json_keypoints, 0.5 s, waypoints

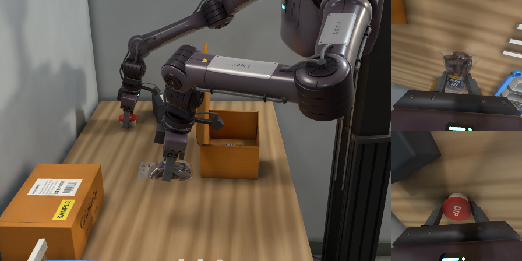R 593 -406 806, 18 -18 -97, 21 97 -14, 65. L 471 224 943, 22 -15 -96, 7 99 -14, 42. Base. Camera 491 1212 1501, -8 -90 -42, -100 10 -2
{"right": {"points": [571.1, -384.4, 922.0, 583.8, -447.0, 811.9, 601.2, -364.9, 799.9]}, "left": {"points": [445.5, 242.2, 1058.9, 473.6, 254.7, 938.8, 469.1, 193.1, 947.6]}, "base": [0.0, 0.0, 0.000]}

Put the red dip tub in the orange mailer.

{"right": {"points": [570.0, -384.5, 980.1, 583.1, -445.5, 869.8, 599.8, -366.4, 858.3]}, "left": {"points": [445.3, 242.1, 1059.1, 473.5, 254.4, 939.0, 469.1, 193.2, 947.7]}, "base": [0.0, 0.1, 0.000]}
